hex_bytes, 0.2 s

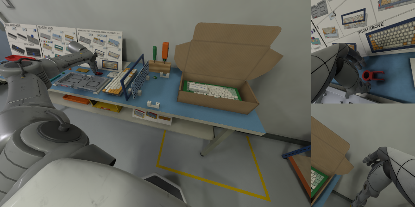R 598 74 373, 5 98 17, 25 -17 95, 104, tips 9 -10 133, 25 112 135, 6 113 135, -11 113 131. L -496 452 777, 0 100 -1, 33 -1 -94, 45, tips 13 -19 134, 25 -81 135, 6 -81 135, -11 -82 132. Base. Camera 481, 0 74 67, 100 0 0

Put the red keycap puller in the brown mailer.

8008008008008008000008008008008008008008008008008008008007FE806877800800800A227FD7F180080082A80080082B80080082A800800800800
